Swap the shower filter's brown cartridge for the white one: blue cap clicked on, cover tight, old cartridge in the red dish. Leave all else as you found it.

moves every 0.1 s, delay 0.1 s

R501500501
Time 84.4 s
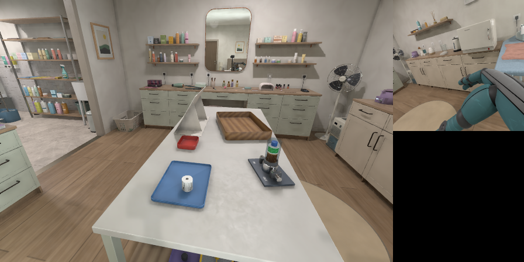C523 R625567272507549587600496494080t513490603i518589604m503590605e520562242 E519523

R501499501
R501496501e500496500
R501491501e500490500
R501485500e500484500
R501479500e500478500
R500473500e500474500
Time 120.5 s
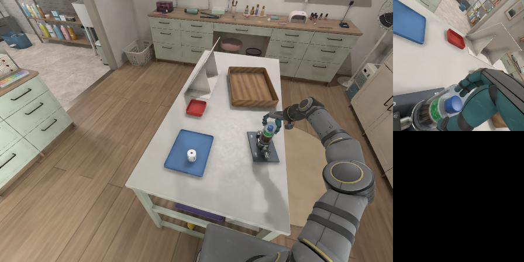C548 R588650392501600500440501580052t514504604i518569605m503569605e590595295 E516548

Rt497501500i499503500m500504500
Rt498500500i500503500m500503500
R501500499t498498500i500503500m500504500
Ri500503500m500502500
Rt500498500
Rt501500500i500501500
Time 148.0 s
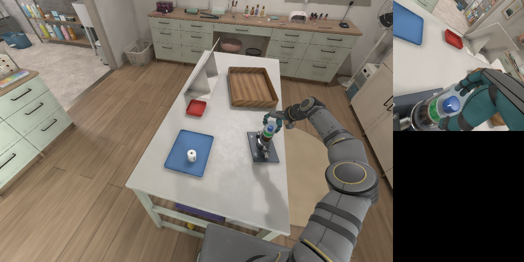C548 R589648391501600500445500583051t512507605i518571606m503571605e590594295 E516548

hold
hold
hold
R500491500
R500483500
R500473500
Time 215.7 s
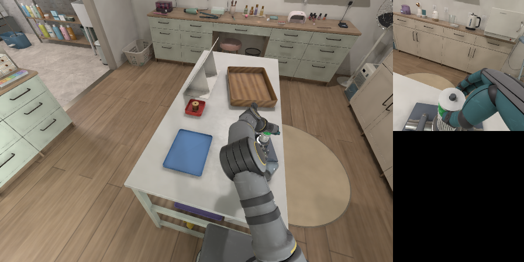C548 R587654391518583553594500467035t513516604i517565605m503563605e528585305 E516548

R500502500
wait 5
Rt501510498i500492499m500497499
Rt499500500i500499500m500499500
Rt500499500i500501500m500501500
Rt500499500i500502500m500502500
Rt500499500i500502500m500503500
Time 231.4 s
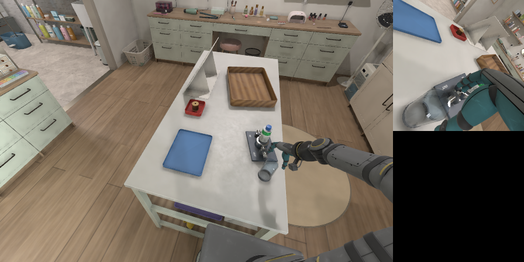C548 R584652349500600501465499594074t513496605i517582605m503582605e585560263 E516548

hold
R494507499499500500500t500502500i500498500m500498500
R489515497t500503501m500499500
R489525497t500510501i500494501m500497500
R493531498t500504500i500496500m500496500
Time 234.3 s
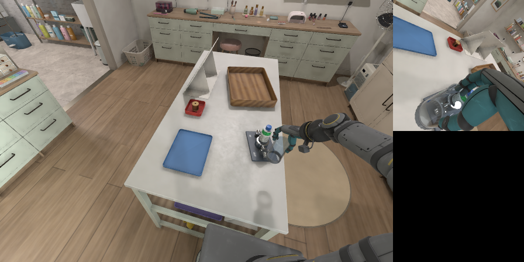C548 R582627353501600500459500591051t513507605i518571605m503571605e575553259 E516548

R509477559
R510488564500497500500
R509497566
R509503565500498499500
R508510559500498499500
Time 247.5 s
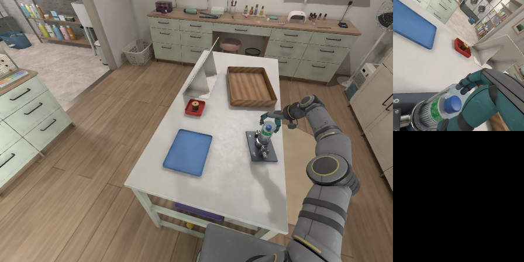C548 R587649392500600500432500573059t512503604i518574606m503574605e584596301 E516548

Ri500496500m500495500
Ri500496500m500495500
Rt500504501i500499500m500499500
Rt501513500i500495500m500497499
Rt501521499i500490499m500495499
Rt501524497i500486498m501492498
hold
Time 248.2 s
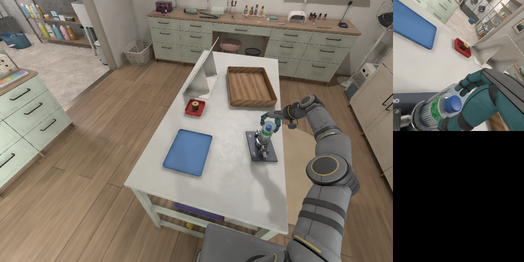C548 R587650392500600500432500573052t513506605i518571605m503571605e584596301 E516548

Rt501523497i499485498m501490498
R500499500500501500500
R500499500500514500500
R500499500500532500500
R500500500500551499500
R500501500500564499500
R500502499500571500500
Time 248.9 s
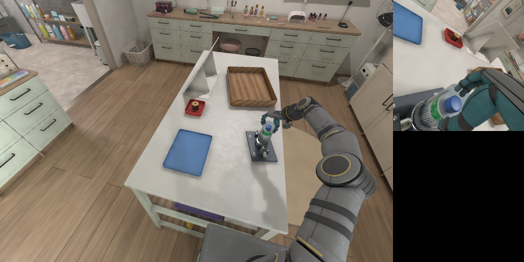C548 R586650393500600499453501588052t512505604i518569605m503569605e585587296 E516548

R501502498501574500500
R502501499501576500500t505524497i499487499m500492499
R503500499501577500500
R502499500502577499500
R501498500501577498500
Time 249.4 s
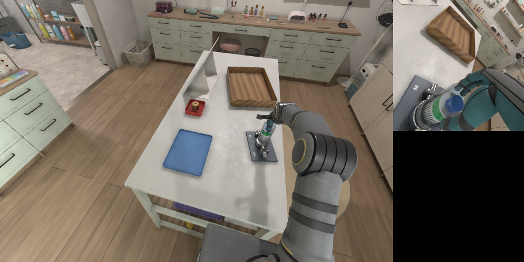C548 R587650393498600498547503588051t512507604i518571605m503571605e560572300 E516548

R500498501501572497500
R500498501500565497500t501521498
R499499500500549497500t500511500i499493500m500496500
R498499500499530498500t501501500i500502500m500501500
Rt502501500i500503500m500502500
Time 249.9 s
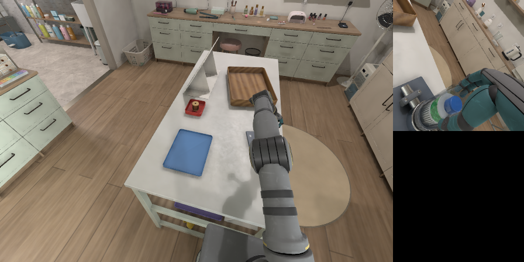C548 R588650393499600501599501516052t512504604i518569605m503569605e546589310 E516548

Rt502500500i501503500m500503500
Rt502499500i500503500m500503500
Rt501497500i500504500m500503500
Rm500503500
Rt500498500i500501500m501502500
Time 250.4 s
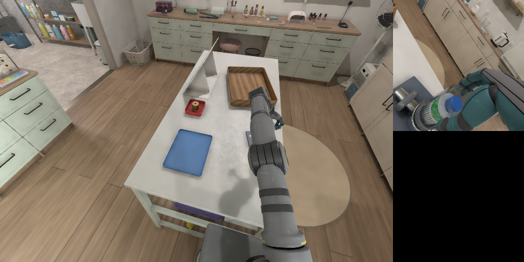C548 R587650393500600500600500503059t514503604i518575606m502574605e547595312 E516548

Rt499500500
Rt499501500
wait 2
R501500500500484500500t500498500i500503500m500503500
R501500500500467500500
R500499499501449500500
R499500498500437501500
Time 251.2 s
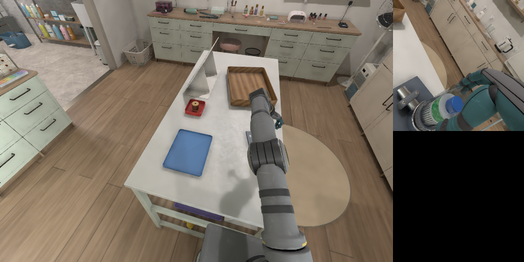C548 R588650393500600499599500516064t513501604i518578606m503578605e545590310 E516548

R498501497500429501500
R498501498500426501500
R498499499501424500500
R499496500502424500500
R500493501503423500500
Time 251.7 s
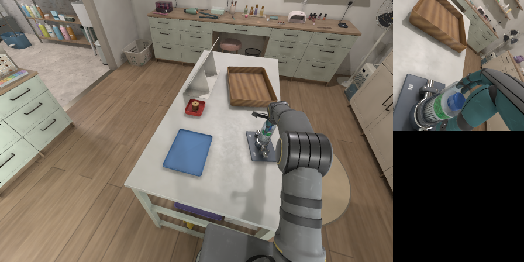C548 R587652392499600496548504588065t513500604i518578606m503578605e558572300 E516548

R503490502504424501500t500502500i500499500m500498500
R505489502504428503500t500504500m500499500
R507491501504434504500t500510501i500495501m500497500
R507495499503452503500t500502500i499500500m500499500
R506498498502471503500t498501500i500499500
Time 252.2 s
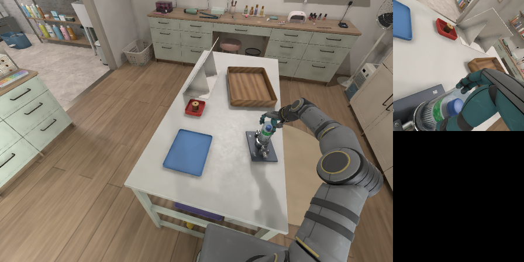C548 R585650393502600498452503588063t515502604i518577606m503577605e584587297 E516548

Rt497501500
R502500498500495501500t497500500i500501500m500498500
Rt499500500i500497500m500495500
hold
Rm500495500
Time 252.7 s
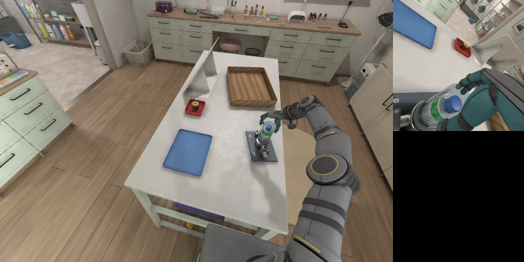C548 R587650392500600500432500573061t512502605i518576606m503575605e584596301 E516548

Ri500497500m500495500
Ri500497500m500498500
Ri500497500m500501500
Ri500497500m500501500
Rt500504501i500499500m500498500
Rt501512500i500494499m500495499
Rt501520499i500489499m500492499
Rt501522498i500486499m500491499
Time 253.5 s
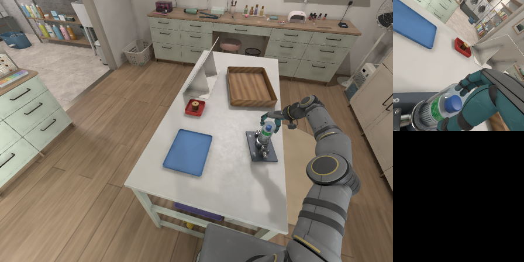C548 R587650392500600500432500573053t513505605i518571605m503571605e584596301 E516548

Rt501522497i499485498m501490498
hold
R500499500500501500500
R500499500500514500500
R500499500500532500500
R500500500500551500500
R500501499500564500500
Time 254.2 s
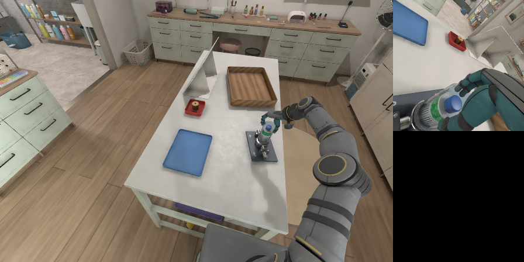C548 R587650393500600500447500585051t513505605i518569605m504569605e585592298 E516548

R500502498500571500500
R501502498500574500500
R502501498501576500500t505523498i500488499m500492499
R502499499501577500500e414498523
R502498500502577499500t504522498i500486499
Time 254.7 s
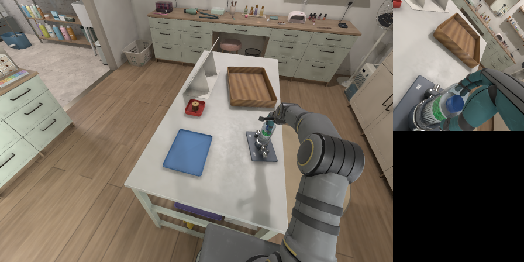C548 R587651393499600498537502593051t511507604i518571605m503571605e566572298 E516548

R501498501501577498500
R500498501501572497500
R500498501500566497500t500520498i499487499m500492499
R498499500500549497500t500510500i499495500m500497500
R498499500499530498500t501501500i500502500m500501500
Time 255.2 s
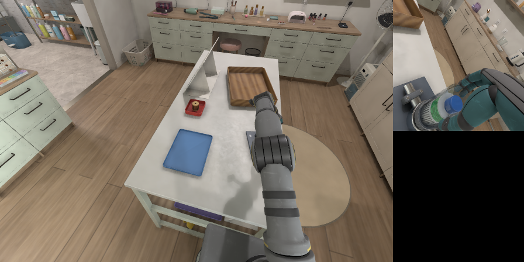C548 R588650393499600501598501522052t511504605i518569605m503569605e546584308 E516548

R498499499t503501500i501503500m500502500
R498499499499505500500t503500500i501503500m500502500
Rt502499500i500503500m500503500
Rt501498500i500503500m500503500
Rt501498500
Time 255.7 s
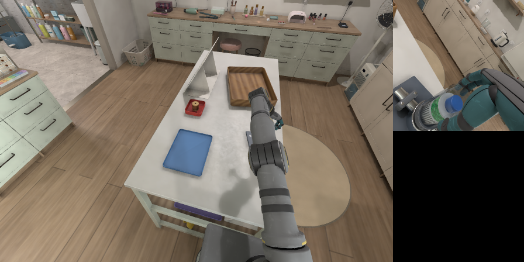C548 R587650392500600500600500503058t513503604i519574605m503573605e547594312 E516548

Rt501500500i500502500m500502500
Rt500501500
Ri499501500
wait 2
R501500500500483500500t500497500i500503500m501504500
R501500500500466500500
R500500499500447500500
R500500498500435500500m500501500
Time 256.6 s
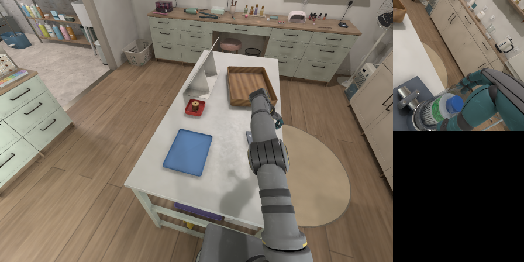C548 R588650393500600500599500517064t513501604i518578605m504578605e545589310 E516548

R499501497500428501500
R498501498501425501500
R498499499501424500500
R499496500503424500500
R501493501503424500500
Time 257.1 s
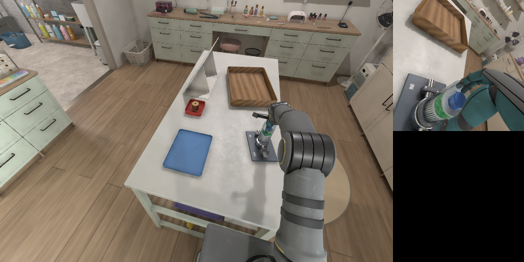C548 R587652392499600497546503589066t513500604i518578605m504579605e559572300 E516548

R503490502504424501500t500503500i500498500m500498500
R505489502504428502500t500506500i500497500
R507491501504435503500t500502500i500498500
R507496498503454503500m500499500
R506499498501473503500t498501500
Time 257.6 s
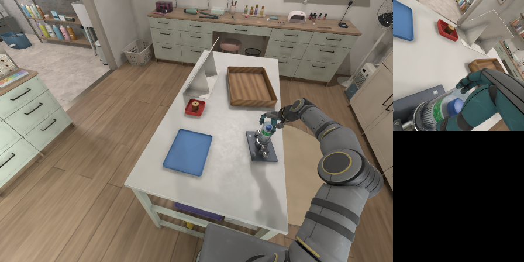C548 R585650393502600499451502587062t515502604i518576605m504577605e584587297 E516548

R504501497500488502500
Ri500498500m500498500
Ri500495500m500495500
Ri500495500m500495500
Ri500495500m500495500
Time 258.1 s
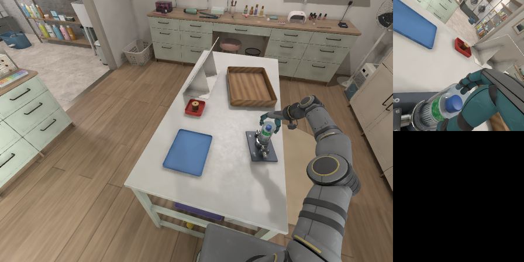C548 R587650392500600500432500573060t513502604i518574605m504575605e584596301 E516548

Ri500499500m500495500
Rt500501500m499500500
Rt500507500i500496500m500499500
Rt501514500i500491500m500496499
Rt501522499i499486499m500493499
Rt501522498i499485499m500492499
Rt501523497i499483498m500491499
Rt501522497
R500499500500502500500
R500499501500516500500
R500499501500534500500
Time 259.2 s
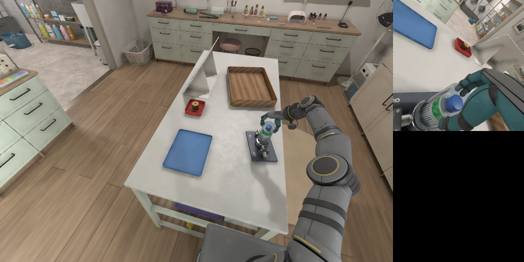C548 R587650392500600500432500573051t512506605i518571605m503570605e584596300 E516548

R500500500500552499500
R500501499500564499500
R501502498500571500500
R501502498501575500500
R502501498501577500500t505524497i500486498
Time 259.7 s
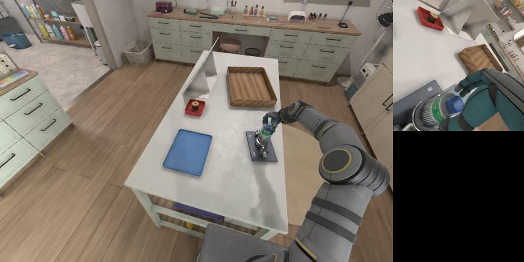C548 R586651393501600498490502599051t510505604i518569605m503570605e578577295 E516548

R503499499501577500500
R503498500501577499500t504522498
R501498501501576498500
R500498501501572497500t499522497
R500498501500565497500t499520498i499487499m500494499
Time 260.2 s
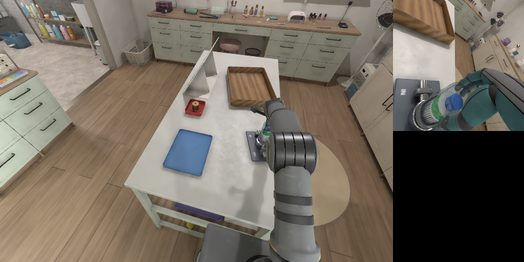C548 R588650392497600499579503561051t514506605i519570605m503570605e549576304 E516548

R499499500500547497500t500509500i500496500m500498500
R498499499499528498500t502501500i500502500m500501500
Rt503501500i500503500m500502500
Rt503500500i500503500m500503500
Rt502499500i500503500m500503500
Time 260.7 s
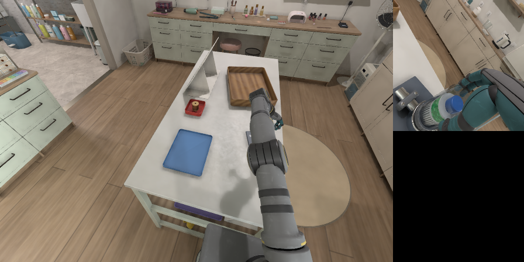C548 R588650392500600501600500505055t511504604i519571605m503571605e546594312 E516548

Rt502497500i500504500m500504500
hold
Rt500499500
Rt499501500
Ri499500500m501500500
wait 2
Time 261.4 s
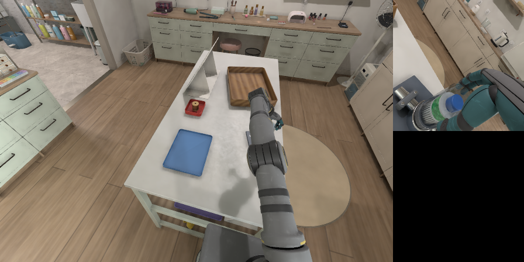C548 R587650392500600500600500503061t513502604i518576605m504576605e547595312 E516548

hold
R501499500500483500500t500499500i500501500m500502500
R501499500500465500500t500498500i500503500m500503500
R500499499500447500500e498438474
R499500498500435501500t500498500
R498501498500428501500
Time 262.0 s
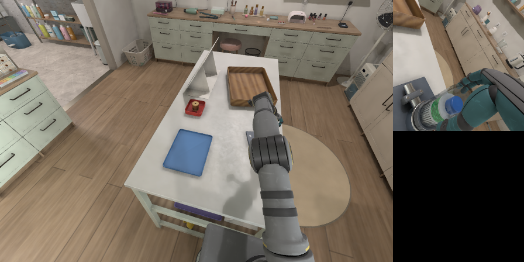C548 R588650393500600499592500539065t513501604i518578605m504578605e545585308 E516548

R497501498501425501500
R497499499502424500500
R498496500503424500500
R500493502503423500500
R503490503504424501500t500503500i500497500m500498500
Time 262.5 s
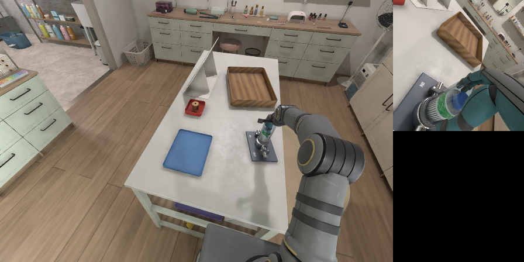C548 R586653392500600496517504599066t513500604i518579605m504578605e566572298 E516548

R506489502504428502500t500506501i500496501m500499500
R507491501504435503500t500502500i500498500m500499500
R507496498503454503500m500499500
R505499498501473503500t498501500
R503501497500488502500t498502500
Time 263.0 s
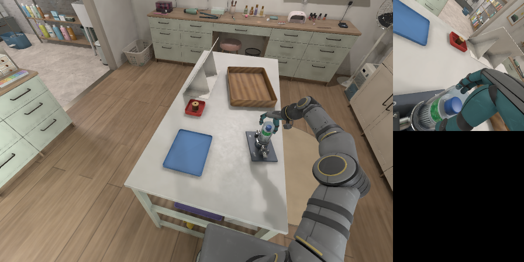C548 R586650393501600500437500577063t514501604i518576605m504577605e585592299 E516548

R502501498i500498500m500498500
Rt499500500i500495500m500495500
Ri500495500
Rt500499500i500495500m500495500
Ri500495500m500495500
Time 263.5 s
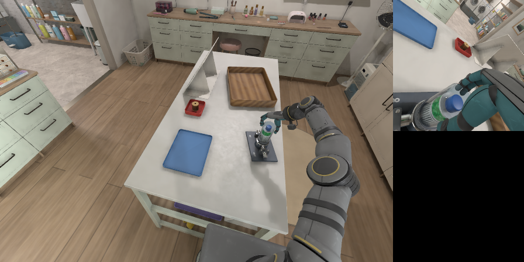C548 R587651392500600500432500573057t512502604i518572605m504572606e584597301 E516548

Ri500499500m500495500
Rt500503500i500498500m500499499
Rt501510500i500494500m500498499
Rt501518500i500489500m500495499
R501499499t501522499i499485499m500492499
Ri499485498
Rt501522498i499483498m500491499
R500499500500502500500
R500499500500516500500
R500499500500534500500
R500500500500552500500
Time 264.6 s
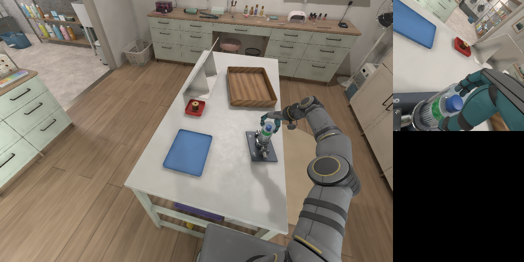C548 R587651392500600500435500576051t512505605i518570606m503570605e585595300 E516548

R500501499500565500500
R500502499500572500500
R501502498500575500500
R502501498501576500500
R503500499501576500500t506522498i500485498
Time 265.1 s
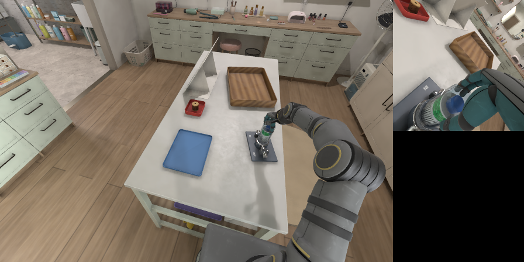C548 R586651393500600498510502599051t509506605i517570606m503570605e573574296 E516548

R502499500501577499500t504522498
R501498500501577498500
R500498501500572497500
R499498501500565497500t500519498i499487499m500494499
R498499500500547497500t500509500i500495500m500498500
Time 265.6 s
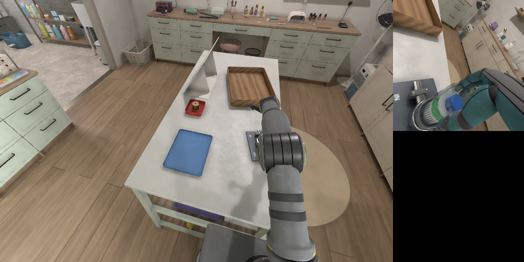C548 R588651393497600500590502544051t513505605i518569605m503569605e546580306 E516548

Rt501501500i500502500m500501500
R498499499499512499500t503500500i500503500m500502500
Ri500503500m500502500
Rt502499501i500502500m500502500
hold
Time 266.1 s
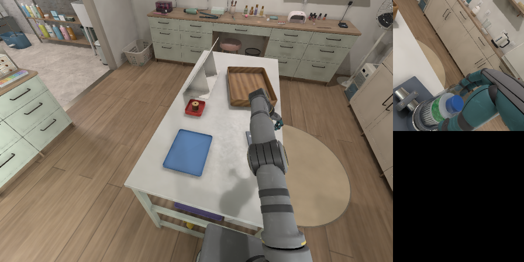C548 R588651393500600501600500504056t512503605i518572605m503572606e547594312 E516548

Rt501499500i500501500
Rt500501500
Rt500502500
Rt500502500
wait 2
R501499500500483500500t500497500i500505500m500506500
R501499500500466500500t500496500
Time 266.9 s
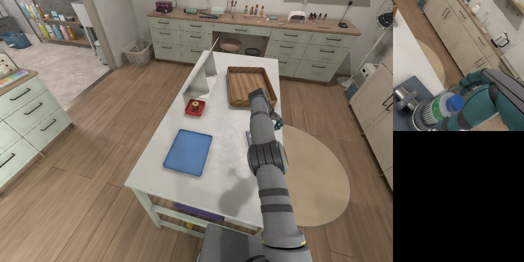C548 R587651393500600500600500504057t513504605i518574606m503573606e547595312 E516548

R500499499500447500500t500495500
R499500498500435501500t500498500
R498501497500428501500
R498501498501425501500
R498500499502424500500
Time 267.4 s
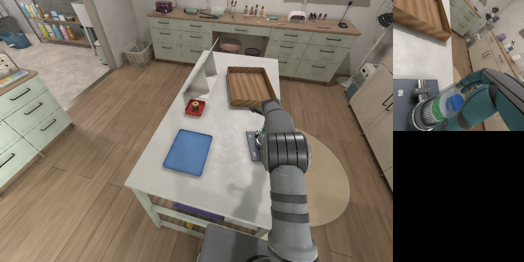C548 R588652392499600498570503571066t513500605i518578606m503579606e548576304 E516548

R499497500503424500500i499500500
R500492502503424500500
R502489503504424501500t500499500i500499500m500498500
R505489502504428502500t500502500i500498500m500497500
R507492500504435503500
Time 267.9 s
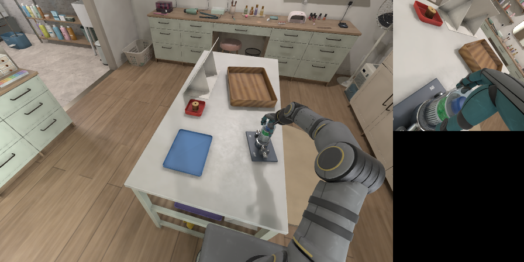C548 R585652392502600497476504597066t513499605i518578606m503578606e578578296 E516548

R507496498503454503500t500499500i500499500m501500500
Rt499507501i500496501m500499500
R504500497500488502500t499515501i500491501m500496500
R502500498t500519500i500488500m500494499
Rt500516499
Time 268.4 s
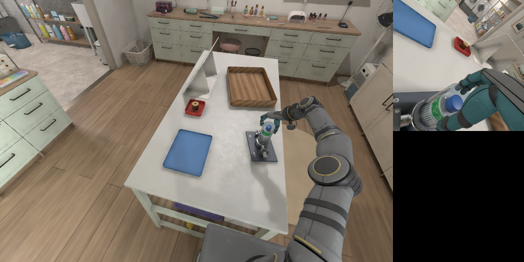C548 R587651392500600501432500574055t514505606i518572606m503574606e584596300 E516548

Rt500516499i500490499m500496499
Rt500518498i499487498m500495499
R500500500500502500500t500519498m500494500
R500499501500516500500i499486498
R500499501500534500500t501520498i500487499
R499500500500552500500
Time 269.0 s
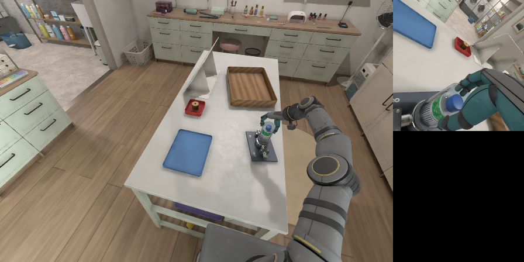C548 R587651392500600500434500576052t513506605i517571605m503571605e584595300 E516548

R499501499500565500500
R500502499500572500500
R501502499501575500500
R502501499501577500500
R503499500502577500500t506520498e413500524
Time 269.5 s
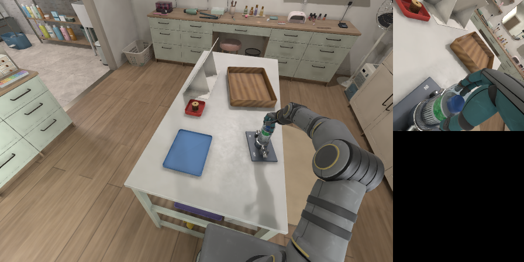C548 R586651393500600498509502600052t510506605i518571605m503571605e572574297 E516548

R503498500502578499500t504519498
R502498501501577498500
R501498501501572497500t500518498m500494499
R500498501500565497500t499516498i499489499m500495499
R499498500500548498500t500508500i500496500m500499500
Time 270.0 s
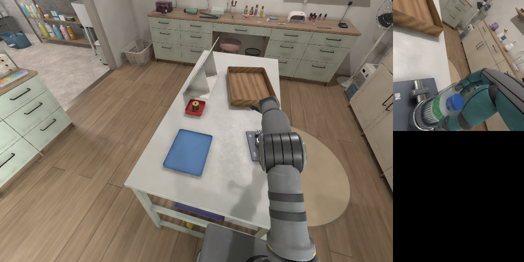C548 R588651392498600500590502544052t512506605i518571605m503571605e547580306 E516548

Rt502501500i500502500m500501500
R499499499500513499500t503500500i500503500m500502500
Rt503499501i500503500m500502500
Rm500502500
hold
